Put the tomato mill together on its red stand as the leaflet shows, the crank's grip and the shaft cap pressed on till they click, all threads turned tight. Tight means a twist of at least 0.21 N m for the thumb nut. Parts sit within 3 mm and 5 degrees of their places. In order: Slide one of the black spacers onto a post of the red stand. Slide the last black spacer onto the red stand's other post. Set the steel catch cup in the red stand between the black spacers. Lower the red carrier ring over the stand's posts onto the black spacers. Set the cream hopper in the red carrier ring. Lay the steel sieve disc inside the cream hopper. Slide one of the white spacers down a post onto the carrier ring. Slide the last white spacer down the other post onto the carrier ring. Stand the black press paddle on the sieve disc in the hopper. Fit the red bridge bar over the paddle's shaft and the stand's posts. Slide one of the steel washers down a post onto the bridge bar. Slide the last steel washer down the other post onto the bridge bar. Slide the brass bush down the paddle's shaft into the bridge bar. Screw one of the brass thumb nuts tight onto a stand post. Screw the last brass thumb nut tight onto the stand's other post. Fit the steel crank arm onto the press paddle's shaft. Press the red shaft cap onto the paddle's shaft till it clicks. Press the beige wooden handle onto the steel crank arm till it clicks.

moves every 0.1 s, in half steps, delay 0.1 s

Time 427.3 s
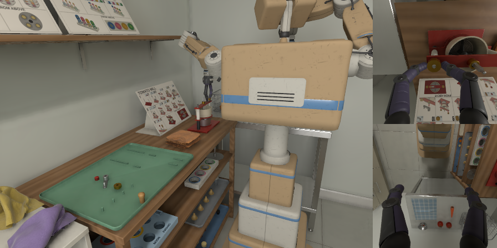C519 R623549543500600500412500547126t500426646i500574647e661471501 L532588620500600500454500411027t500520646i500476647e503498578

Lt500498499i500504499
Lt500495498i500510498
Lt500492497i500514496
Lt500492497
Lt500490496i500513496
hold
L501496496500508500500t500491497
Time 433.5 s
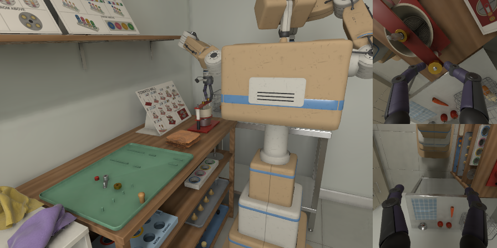C519 R622549543500600500412500547126t500426646i500574647e661471501 L532589620501600500454501589037t500527646i500474647e503498578

L501498496500384502500
L501496496502382500500e504498501
L499496496502386500500
L500496498500386500500e507498503
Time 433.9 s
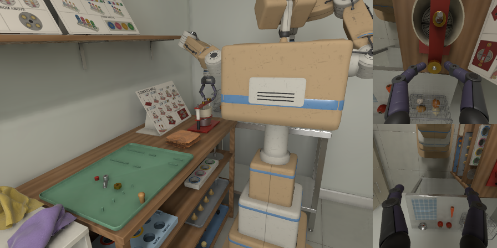C519 R623549543500600500412500547126t500426646i500574647e661471501 L532589620500600500403500525037t500527646i500474647e503498578

L501498496500384500500
L502496498500382500500e507500503
L499496496500386500500
L502494498502392500500e504500501
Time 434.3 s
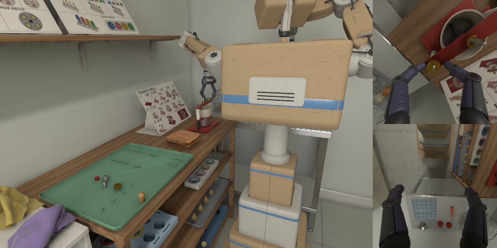C519 R623549543500600500412500547126t500426646i500574647e661471501 L532589620500600500416500445037t500527646i500474647e503498578

L501496496502432500500
L501496496500472500500
hold
hold
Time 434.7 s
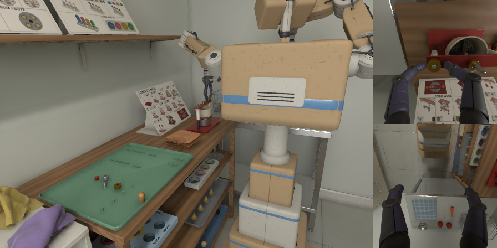C519 R622549543500600500412500547126t500426646i500574647e661471501 L532588620500600500455500411037t500527646i500474647e503498578

Lt500495500i500505500
hold
Lt500495500i500505500
Lt500495500i500499500
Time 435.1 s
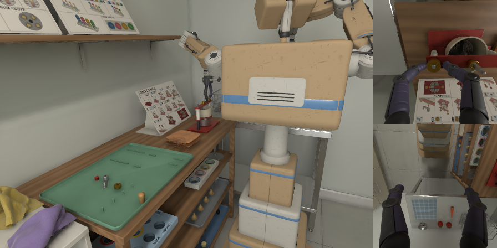C519 R623549543500600500412500547126t500426646i500574647e661471501 L532588620500600500455500411031t500523646i500476647e503498578

Lt500495500i500499500
Lt500495500
Lt500499499i500504499
Lt500496498i500509498
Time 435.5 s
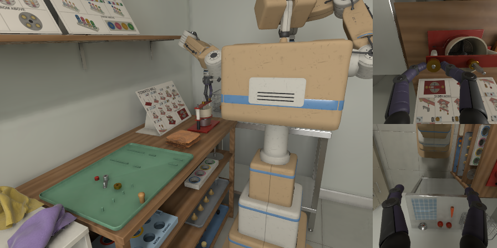C519 R622549543500600500412500547126t500426646i500574647e661471501 L532588620500600500455500411026t500518646i500475647e503498578

Lt500493497i500514496
Lt500492497
Lt500491497i500513496
hold
L501496496500508500500
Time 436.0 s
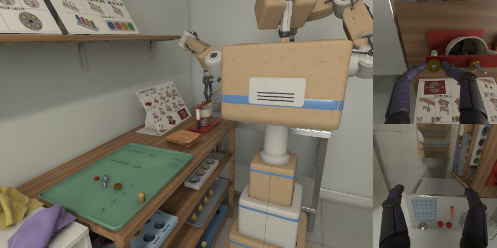C519 R623549543500600500412500547126t500426646i500574647e661471501 L532589620500600500455500411024t500518645i500478646e503498578

L502496498500546500500
L502496498500588500500
L501496496500610500500
L501496496500614500500
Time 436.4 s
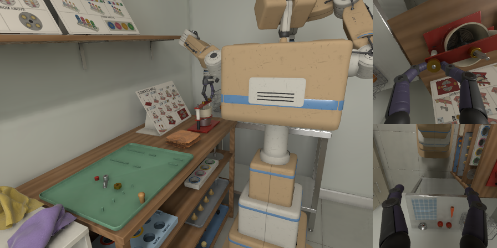C519 R622549543500600500412500547126t500426646i500574647e661471501 L532589620500600500422500437024t500518646i500478646e504497578

L501496496500616500500
L501496496500614500500
L501496494500612500500
L501496494500614500500
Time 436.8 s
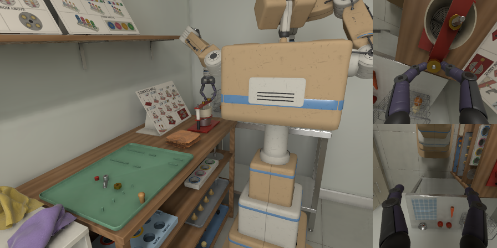C519 R623549543500600500412500547126t500426646i500574647e661471501 L532589621500600500401500515024t500518646i500478646e506493577

L501496494500614500500
L501498492498612500500
L499496492498614500500
L499496492500614500500e512494502
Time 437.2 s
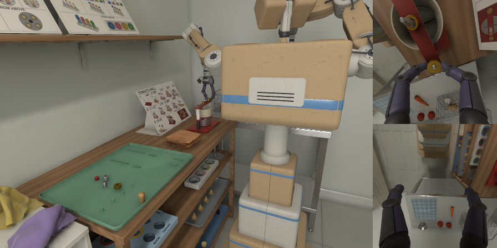C519 R623549543500600500412500547126t500426646i500574647e661471501 L532589621501600500444501583024t500519646i500479646e509490576

L499498492500614500500e507500503
L497498492500612500500e503506506
L497498492500614502500e503508506
L497498494500616502500e505506505
